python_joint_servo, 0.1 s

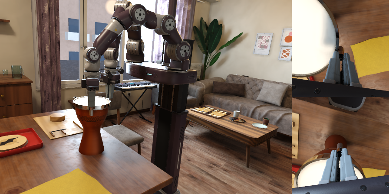R joints -31 22 38 98 0 21 6, 360 -8 291, 1 1 -100, -42 91 0, 9. L joints -13 41 28 72 1 39 -7, 513 83 291, 0 -1 -100, 32 95 -1, 9. Torso joints 885. Base. Camera 945 935 575, -65 -72 -24, -75 65 8
right.servo_j([-0.544, 0.387, 0.667, 1.712, 0.008, 0.364, 0.101])
right.gripper.move(0.009)
left.servo_j([-0.224, 0.719, 0.481, 1.257, 0.022, 0.682, -0.115])
left.gripper.move(0.009)
torso.move(0.885)
base.move(0.000, 0.000, 0.000)

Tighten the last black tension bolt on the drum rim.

right.servo_j([-0.543, 0.391, 0.664, 1.714, 0.017, 0.366, 0.590])
right.gripper.move(0.000)
left.servo_j([-0.223, 0.717, 0.483, 1.257, 0.023, 0.682, -0.614])
left.gripper.move(0.000)
